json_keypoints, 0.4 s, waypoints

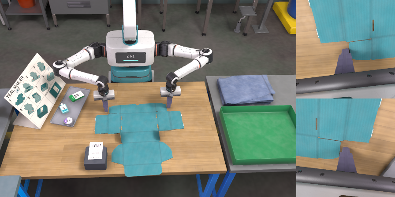R 412 -173 17, 1 1 -100, 3 -100 -1, 0. L 396 250 18, 0 -1 -100, 5 -100 1, 0. Base. Camera 1663 7 1491, -67 5 -74, 5 100 2
{"right": {"points": [411.6, -173.9, 136.8, 412.0, -162.9, 16.9, 412.7, -182.9, 16.8]}, "left": {"points": [395.4, 250.7, 137.5, 396.4, 240.1, 17.6, 395.4, 260.0, 17.5]}, "base": [0.0, 0.0, 0.000]}

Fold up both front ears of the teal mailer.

{"right": {"points": [412.0, -173.5, 132.6, 412.0, -162.6, 12.7, 412.7, -182.6, 12.6]}, "left": {"points": [395.8, 249.7, 132.5, 396.3, 238.9, 12.6, 395.4, 259.3, 12.5]}, "base": [0.1, 0.0, 0.000]}
